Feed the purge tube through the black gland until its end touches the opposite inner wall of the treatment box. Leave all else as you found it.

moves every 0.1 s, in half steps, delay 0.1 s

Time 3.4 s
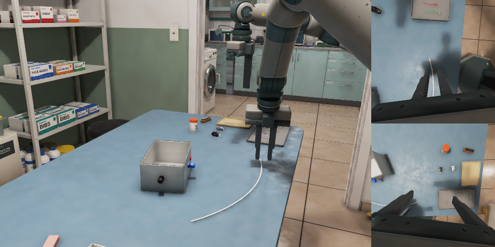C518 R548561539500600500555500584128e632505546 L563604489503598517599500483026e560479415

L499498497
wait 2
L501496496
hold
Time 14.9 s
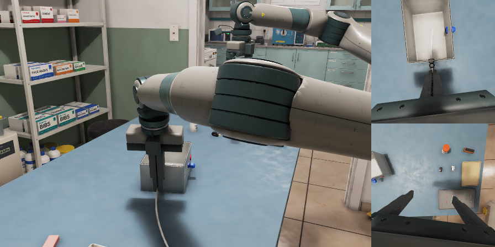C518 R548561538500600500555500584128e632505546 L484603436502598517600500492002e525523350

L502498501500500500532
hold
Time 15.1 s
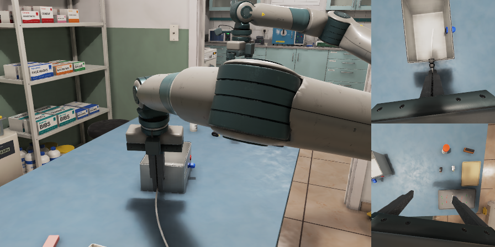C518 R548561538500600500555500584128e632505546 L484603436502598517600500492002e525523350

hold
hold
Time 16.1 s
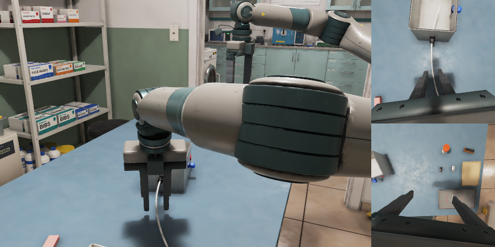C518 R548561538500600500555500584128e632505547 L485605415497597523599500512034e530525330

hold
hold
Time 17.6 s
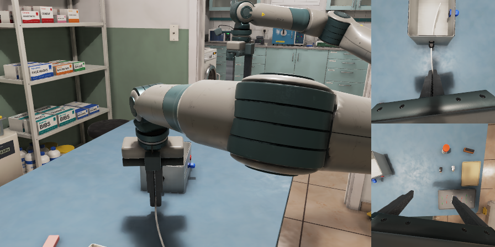C518 R548561538500600500555500584128e632505547 L484604422500598521600500503002e528525336

L504492555499520502500
L504492541499514502500e491494549
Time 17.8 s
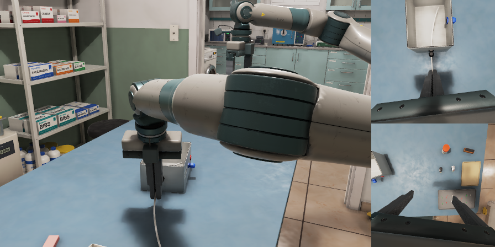C518 R548561538500600500555500584128e632505547 L484603429501598520600500495002e526524342

L505494529500510500500
L504494519
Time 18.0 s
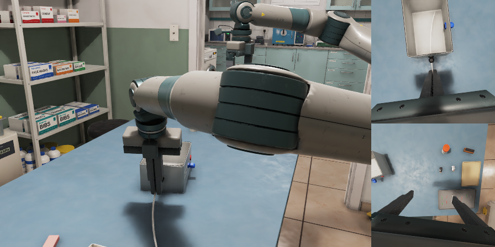C518 R548561538500600500555500584128e632505547 L484603433502598520599500490002e525524346

hold
hold
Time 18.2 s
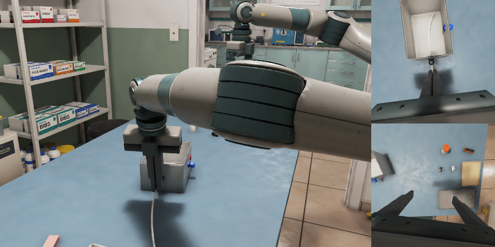C518 R548561538500600500555500584128e632505546 L484602435503598520599500488002e525523348

hold
hold
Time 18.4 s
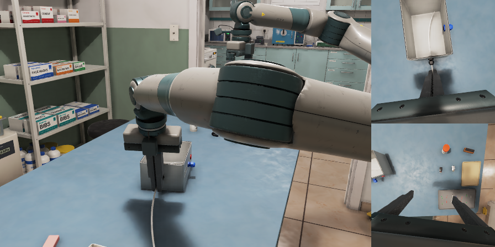C518 R548561538500600500555500584128e632505546 L484602435503598520599500488002e525523349

L503496499500500500540
L503496499500500500540
L502496501500500500540
L502496501500502500540
L502498501500502500540
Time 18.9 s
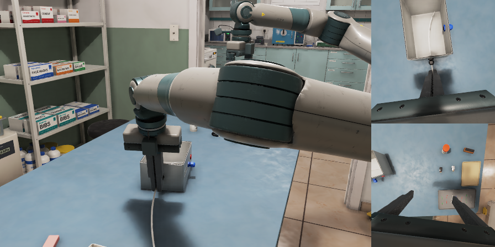C518 R548561538500600500555500584128e633505547 L484602435503598520599499488002e525523349

L504498501502500501540
L504498501499500502536
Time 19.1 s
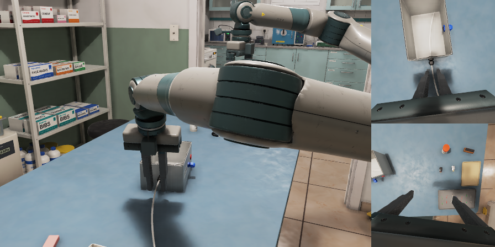C518 R548561538500600500555500584128e632505546 L484602435503598520599499487039e525523349

hold
L503494499500500500500
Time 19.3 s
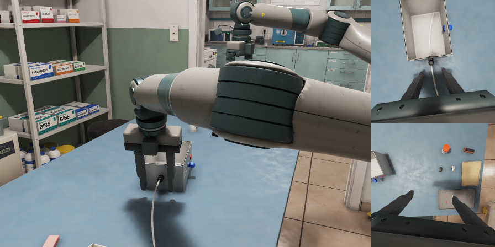C518 R548561538500600500555500584128e632505546 L484602435503598520599500487060e525523349

L501478498
L501458496
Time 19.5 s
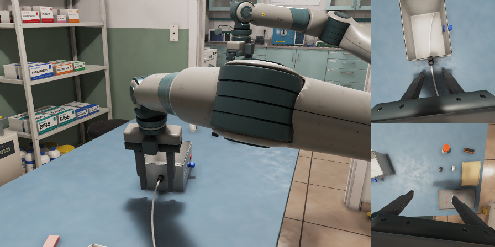C518 R548561538500600500555500584128e632505546 L484602435503598520599500487060e525523349

L500432493
L501414491
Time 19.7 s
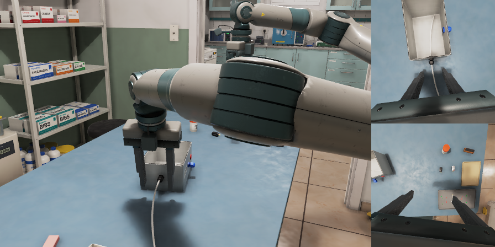C518 R548561538500600500555500584128e632505546 L484598435503598520599500487060e525522348

L502404489e512462500
L504404491500502500500e511460505
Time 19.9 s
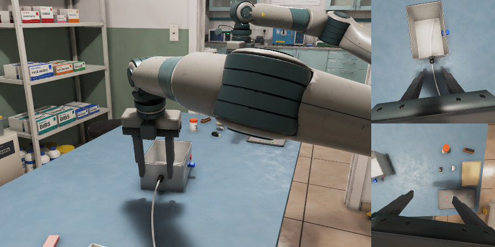C518 R548561538500600500555500584128e632505546 L483590434503598520599500487060e526520347

L503414492
L502430494
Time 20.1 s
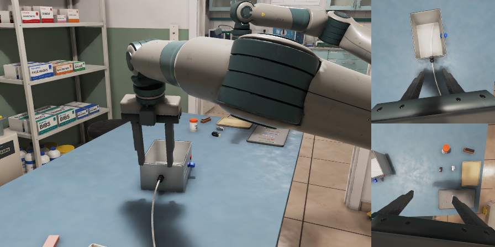C518 R548561538500600500555500584128e632505546 L483582433503598521599500487060e527516347

L501456496
hold
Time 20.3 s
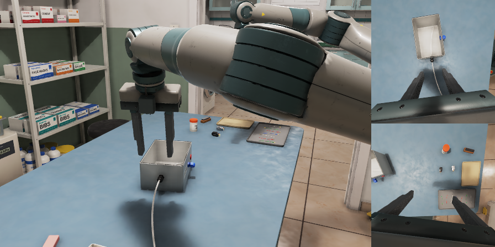C518 R548561538500600500555500584128e632505547 L483576432503598521599500486060e528513347

hold
hold
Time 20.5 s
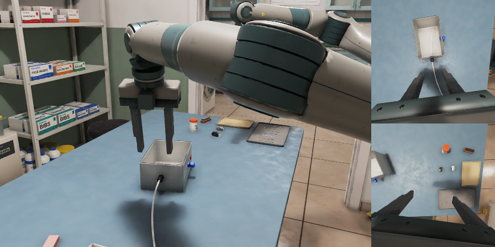C518 R548561538500600500555500584128e632505547 L483575432503598520599500486060e529512347

hold
hold
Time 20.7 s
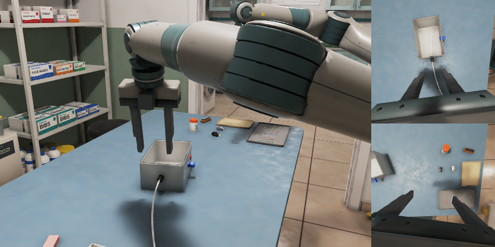C518 R548561538500600500555500584128e632505547 L483575432503598520599500486060e529512347

hold
hold
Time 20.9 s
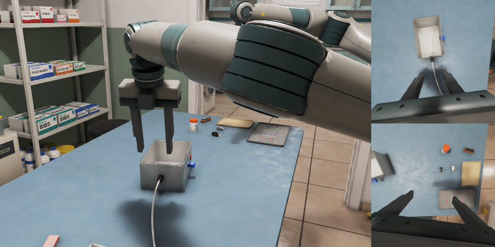C518 R548561538500600500555500584128e632505547 L483575432503598520599500486060e529512347

hold
hold
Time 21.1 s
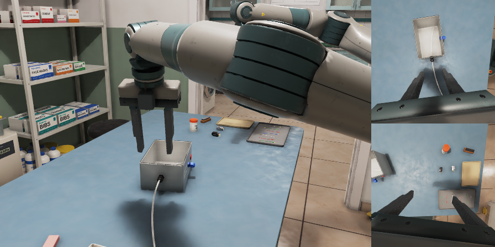C518 R548561538500600500555500584128e632505547 L483575432503598520599500486060e529512347

done
